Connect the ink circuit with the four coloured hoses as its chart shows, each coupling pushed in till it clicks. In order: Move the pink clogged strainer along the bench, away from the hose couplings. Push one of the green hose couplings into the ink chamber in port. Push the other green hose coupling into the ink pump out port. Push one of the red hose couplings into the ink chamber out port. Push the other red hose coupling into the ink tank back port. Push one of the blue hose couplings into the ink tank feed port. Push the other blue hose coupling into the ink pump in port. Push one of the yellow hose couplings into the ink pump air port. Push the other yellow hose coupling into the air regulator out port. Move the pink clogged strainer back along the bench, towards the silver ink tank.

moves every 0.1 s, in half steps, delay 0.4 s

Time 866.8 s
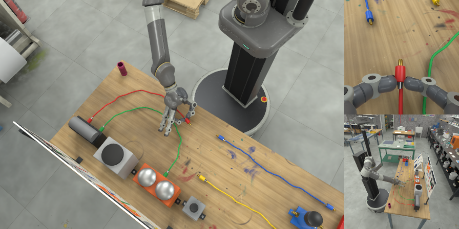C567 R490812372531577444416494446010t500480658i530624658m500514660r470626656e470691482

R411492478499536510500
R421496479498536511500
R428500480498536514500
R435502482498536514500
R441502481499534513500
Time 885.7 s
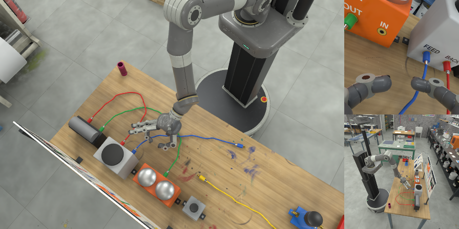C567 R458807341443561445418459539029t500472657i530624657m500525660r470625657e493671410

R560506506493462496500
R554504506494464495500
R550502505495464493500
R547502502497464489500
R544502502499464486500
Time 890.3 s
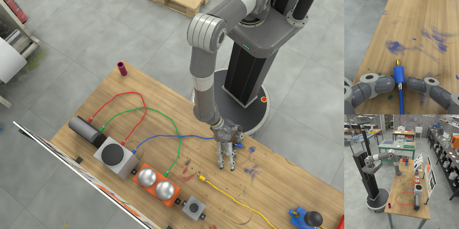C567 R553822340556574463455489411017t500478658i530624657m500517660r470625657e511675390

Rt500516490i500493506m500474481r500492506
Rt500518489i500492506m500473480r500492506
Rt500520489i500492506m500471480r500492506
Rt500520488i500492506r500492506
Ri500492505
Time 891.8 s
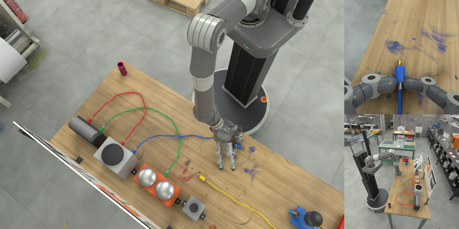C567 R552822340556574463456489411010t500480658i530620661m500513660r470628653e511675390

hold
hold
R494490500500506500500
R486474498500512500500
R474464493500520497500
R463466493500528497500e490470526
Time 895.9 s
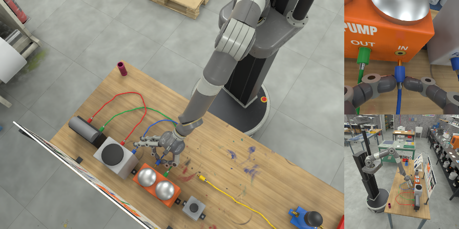C567 R460811323446573458424479561010t500480658i530626655m500513660r470625657e531672380

R490500488
R491500489
R493498490
R494498492
hold
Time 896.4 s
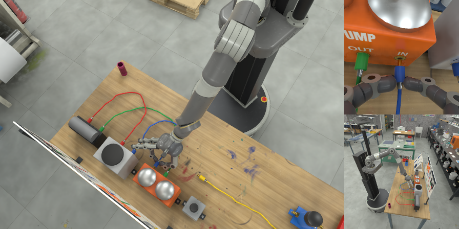C567 R458812320447574459423479560010t500480658i530626655m500513660r470625657e531674380

hold
R493500490
R489500485
R486500482500500500500
R485498481
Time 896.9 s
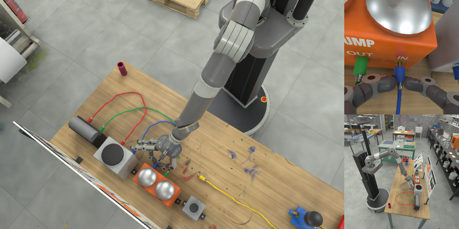C567 R457812319448574459423479560010t500480658i530626655m500513660r470625657e530674380

R484498479
R483500477
hold
Rr500506494
R488500484i500499501
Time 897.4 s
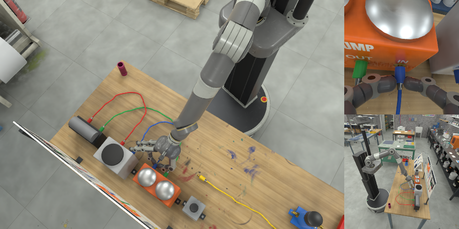C567 R456812318448575458422479559010t500480658i530626655m500513660r470625657e530675380

Rr500505495
R489500485t500515491m500476485r500502498
R494500492t500505498m500491496r500500501
R499500499t500499500i500500499m500501500r500499501
R500500500t500498500i500500499m500502500r500499501
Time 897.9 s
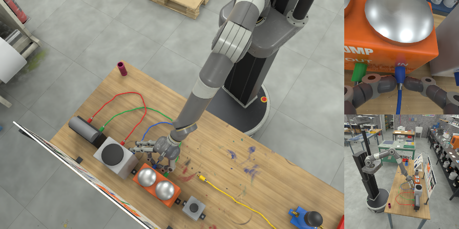C567 R456812317449575458422479559010t500480658i530627655m500513660r470627654e529676380

R500496500500502500500t500496500i500501499m500503500r500499501
R507486504501506499500t500495500i500501500m500504500r500499501
R516474512501512496500t500489501i500500501m500511500r500499501
R523466519501520493500t500494500i500498502m500509500
R525466523502528491500t500498500r500499501
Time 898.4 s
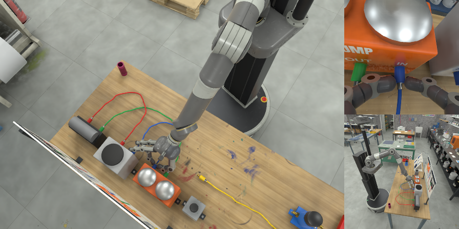C567 R456811317448574458422479559013t500479658i530625655m500515661r470627655e529675380

R526470519502532491500i500499501
R526476519501534490500m500501499
R526478519500536492500t500501500i500499501
R526478516498536493500
R529478513500534494500
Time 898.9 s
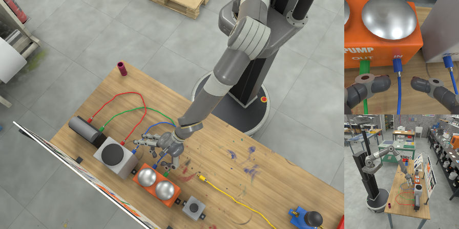C567 R461804322446578467433484572030t500471658i530625656m500525661r470626656e541669379

R528480514498534496500
R525482514497536497500
R523484516499536499500
R523486513499536501500
R523488513499536504500
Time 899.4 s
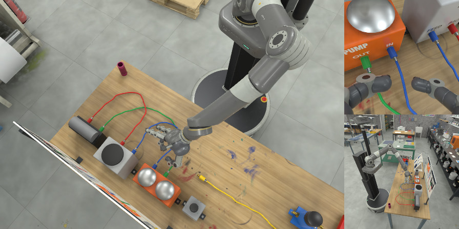C567 R468798327445582484458490590030t500472658i530624657m500525660r470625657e570676373

R525488514499536507500
R525488514500534508500
R525490514502534510500
R523492513503534511500
R526494516503534511500
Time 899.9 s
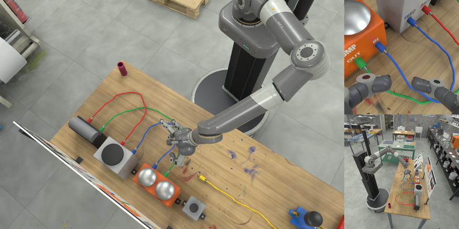C567 R474794331443582499488493599030t500473658i530625657m500525660r470625657e592692372

R530492517506534511500
R532490521507534510500
R536492522506534508500
R539494528507534507500
R542492531507536504500
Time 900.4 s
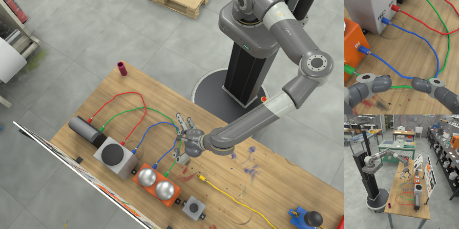C567 R483791336438576521525493597030t500473658i530625657m500525660r470625657e603709374

R544492532507534501500
R542492531506532500500
R535492527503526500500
R526494521501518499500
R513498512503510497500
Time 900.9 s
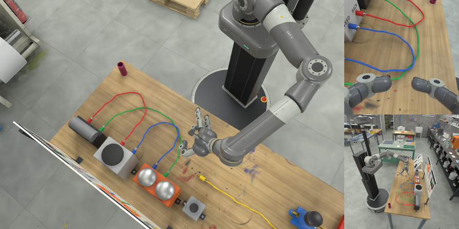C567 R494788343444570545555491583030t500473658i530625657m500525660r470625657e605717376

hold
hold
R500500500
R499500501 B501500502
R499500501 B506500511
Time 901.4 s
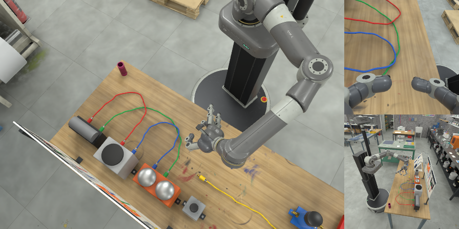C567 R502786349453569555568489572030t500473658i530625657m500525660r470625657e605716376

B515500527
B525501543
R501502496500500500500 B532502555
B534502559
B533502556
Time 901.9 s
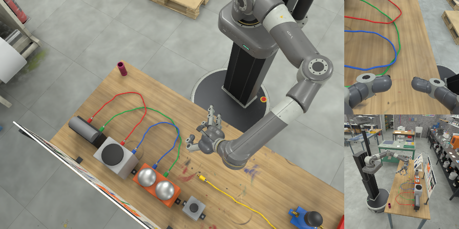C567 R503786346452569554567489574030t500473658i530625657m500525660r470625657e605716375

R500498503 B528501548
B520501534
B510500517
R497498503
hold
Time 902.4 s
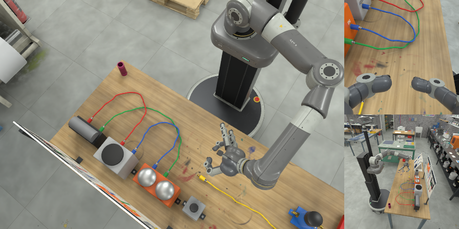C567 R520787321442569543550489586030t500473658i530625657m500525660r470625657e613716371

hold
hold
hold
hold
R490516491497506503500
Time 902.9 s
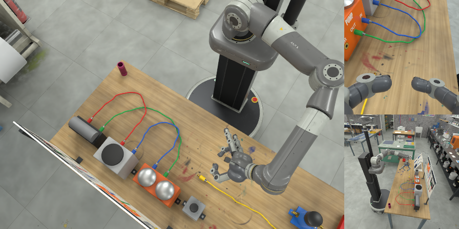C567 R523786316440569540546489588030t500473658i530625657m500525660r470625657e615716370

R481536477497512506500
R473554464497516503500
R469564460496520499500
R469566460495522493500
R473562462495522487500
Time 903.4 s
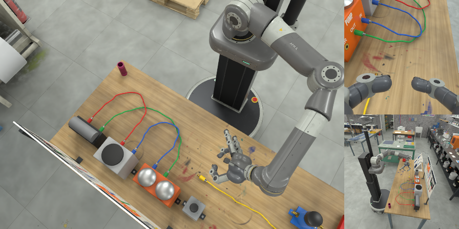C567 R522789315440568541549491587030t500473658i530625657m500525660r470625657e614718369

R479548470495518487500
R485534478495512490500
R494518489
hold
hold
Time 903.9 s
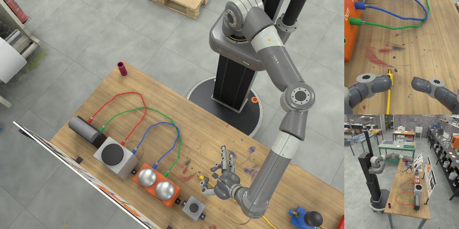C567 R515806304452572551565490575030t500473658i530625657m500525660r470625657e591727356

hold
hold
hold
hold
R499498499
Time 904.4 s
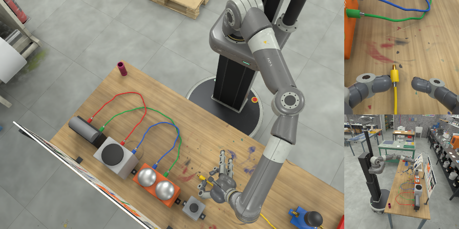C567 R514809302456574551567489573030t500473658i530625657m500525660r470625657e583729353

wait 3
R496516504
R492534506
R490544505
R494546503
R497538503
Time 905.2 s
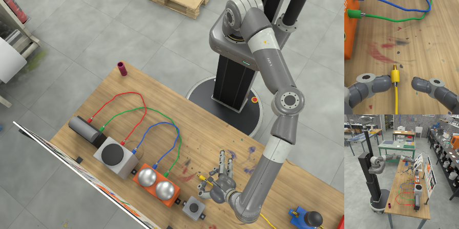C567 R514809302456574551567489573030t500473658i530625657m500525660r470625657e583729353

R499526501
R500520500
R500514500
R500506500
R500504500
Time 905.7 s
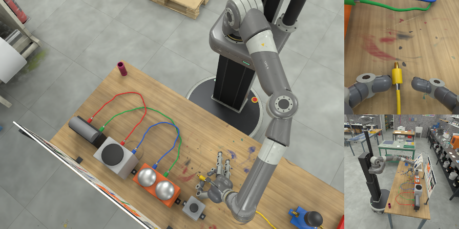C567 R512819303456574551567489573030t500473658i530625657m500525660r470625657e579735353

hold
hold
Rt500503501m500496500
Rt500504501m500495500
hold
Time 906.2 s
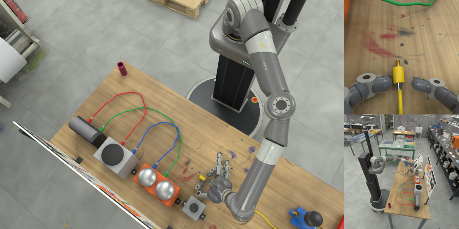C567 R512822303456574551567490573029t500473657i530625657m500525660r470625656e578736353

Rt500503500m500495500
Rt500503500m500495500
Rm500495500
Rt500503500m500495500
Rt500503500m500495500
Rt500499500m500499500
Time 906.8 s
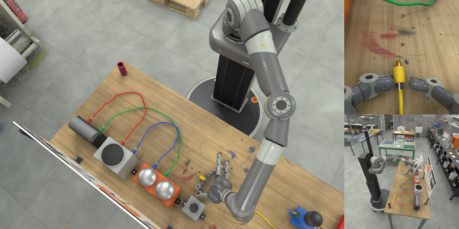C567 R512822303456574551567490573020t500477657i530625657m500520660r470626656e578736353

Rt500505497i500497502m500490494r500497502
Rt500513493i500494505m500479486r500494505
R501502501t500518489i500493506m500473480r500493506
Ri500492506m500473481r500493506
Rt500520488i500492506m500472481r500492506
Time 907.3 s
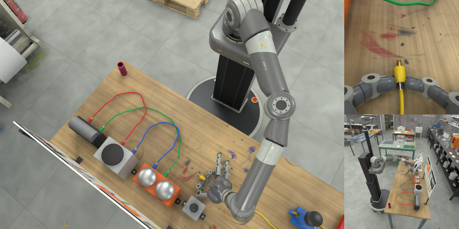C567 R512822303456574551567489573012t500479657i530625657m500515660r470625656e578736353

Ri500492506r500492506
Ri500492505
Ri500492505m500471480r500492506
Ri500509493r500506495
Ri500517488r500511490
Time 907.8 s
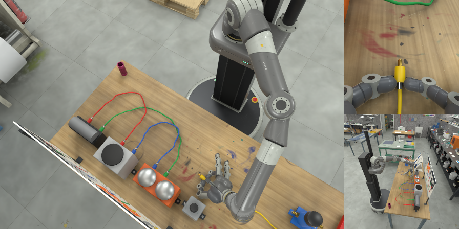C567 R512822303456574551567489573010t500480657i530615664m500513659r470623659e578736353

Ri500517487r500512489
Ri500510492r500505495
Rr500498502
Rr500495504
Rr500496504
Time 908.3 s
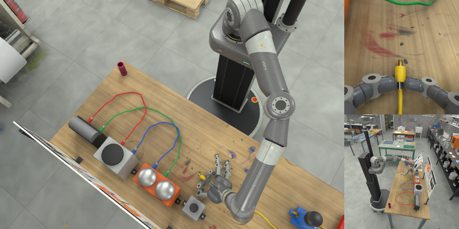C567 R512822303457574551567489573010t500481658i530616664m500514660r470626655e577736353

hold
hold
hold
R499486507501498499500
R498466517503492500500
R500446533503482503500
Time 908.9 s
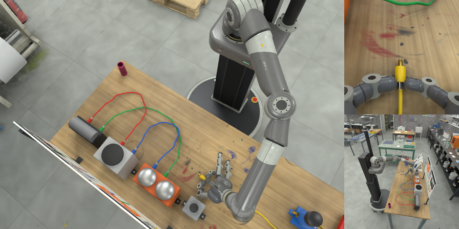C567 R512822303456574551567489573010t500481658i530626656m500514660r470627654e578736353

R502436548506474503500
R501432558506468503500
R497436562507466504500e604468555
R497438565507466504500e595474560
R499438564507468504500e585468561
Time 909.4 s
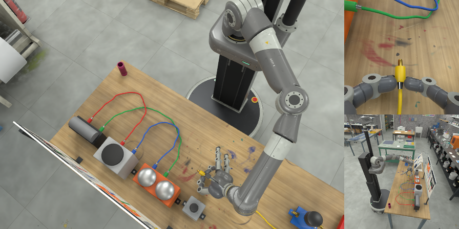C567 R511814308451573548560488579010t500480658i530626656m500514660r470627655e588732355

R496440564507468507500
R493442567507466507500
R494442568507466507500
R494440568507466507500
R490438573507468507500
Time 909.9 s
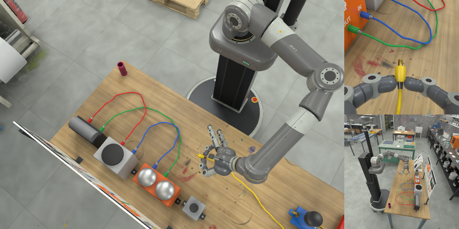C567 R511798323438570535535485593010t500480658i530626656m500514660r470627655e615721371

R485436576507468507500
R476436573507470507500
R467442562509472505500
R458480519508470500500
R455522472507468495500
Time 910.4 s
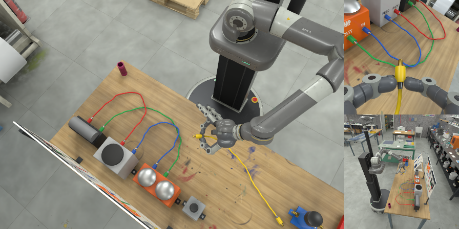C567 R508780344425565514501480598010t500480658i530626656m500514660r470627655e633709390

R461548442506468497500
R470558432504468496500
R477562430503468494500
R478564429503468494500
R481566426503468494500
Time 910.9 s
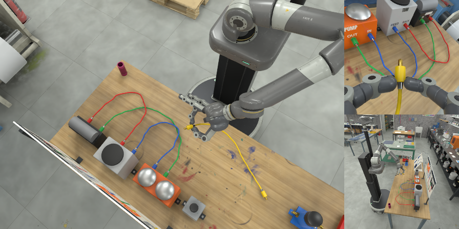C567 R497775348424564495472473592010t500480658i530626655m500514660r470627655e631689393

R484566423501470493500
R485566421501470493500e375480435
R484568423501470493500e386502441
R483564427501474493500
R483558433501478493500
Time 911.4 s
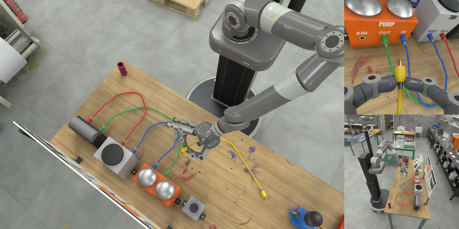C567 R491793329430568476445471578010t500480658i530626655m500514660r470627655e605674372

R485542445501484496500
R484526461500490497500
R492512479
hold
hold
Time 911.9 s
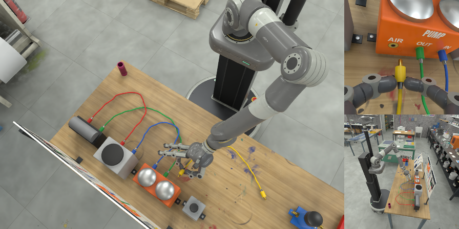C567 R487809309440571463427471562010t500480658i530626656m500514660r470627655e579676357

R500502500
hold
R498500496503498497500
R497500492504498496500
R493500490
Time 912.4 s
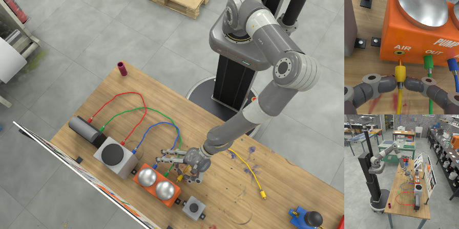C567 R485811305442572461425472560010t500480658i530626655m500514660r470627655e573678355

R493502490
R492500488
R491498489
R491500492
R493500490
